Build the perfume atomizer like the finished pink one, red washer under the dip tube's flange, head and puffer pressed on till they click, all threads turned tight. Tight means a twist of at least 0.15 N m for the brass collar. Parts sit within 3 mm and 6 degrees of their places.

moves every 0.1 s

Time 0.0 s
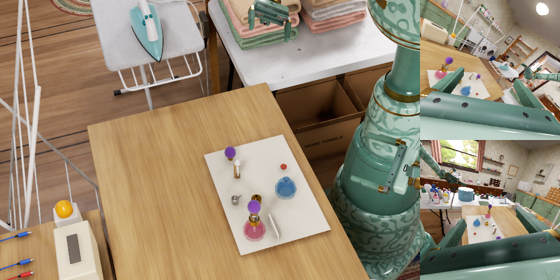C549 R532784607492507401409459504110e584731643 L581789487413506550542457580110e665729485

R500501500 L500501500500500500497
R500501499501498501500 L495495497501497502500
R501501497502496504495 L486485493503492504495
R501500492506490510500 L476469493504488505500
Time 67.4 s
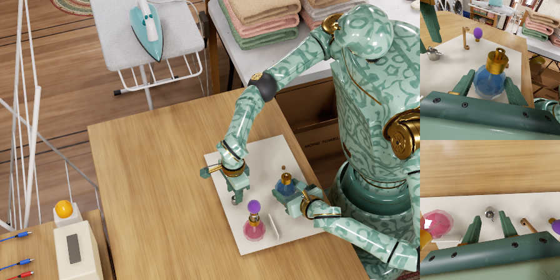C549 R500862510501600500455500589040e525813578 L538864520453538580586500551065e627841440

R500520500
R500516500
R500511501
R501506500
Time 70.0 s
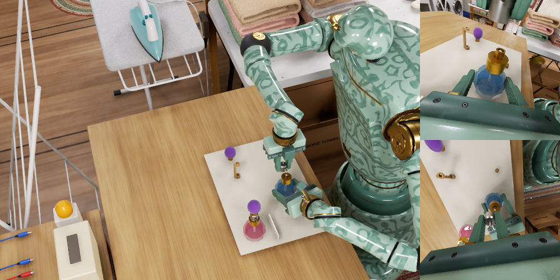C549 R538837517500600499597501523022e520781587 L538864520453538580586500551065e627841440

R513519503500518499500
R505518501500507499500
hold
hold
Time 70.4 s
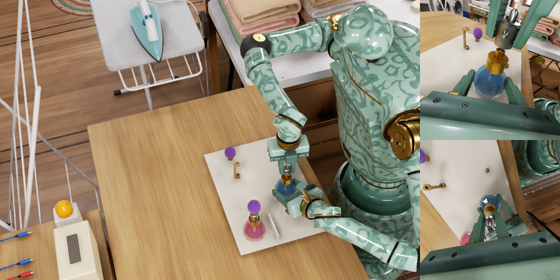C549 R540842517501600500599499513022e520782587 L538864520453538580586500551065e627841440

hold
R501503500
R501505500
R501506500
R500505501
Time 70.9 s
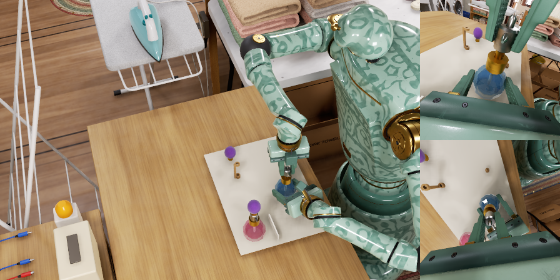C549 R540843517500600500599500513022e520782586 L538864520453538580586500551065e627841440

R500504501
R500504500
R501504500
R501503500
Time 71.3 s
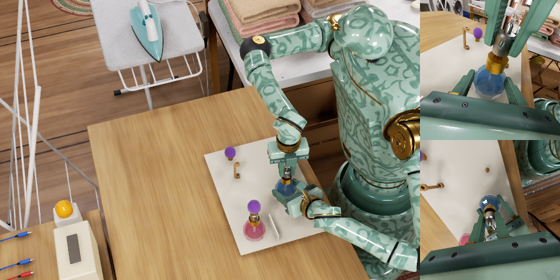C549 R540845517500600500599500513022e520783586 L538864520453538580586500551065e627841440

hold
hold
R500504501
R500507501
R500509500
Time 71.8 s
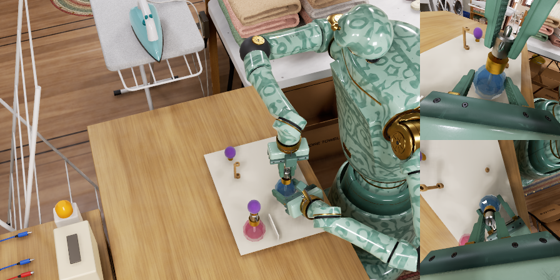C549 R540845517500600500599500513022e519784586 L538864520453538580586500551065e627841440

R501510500
R501511500
R501511500
R501512500
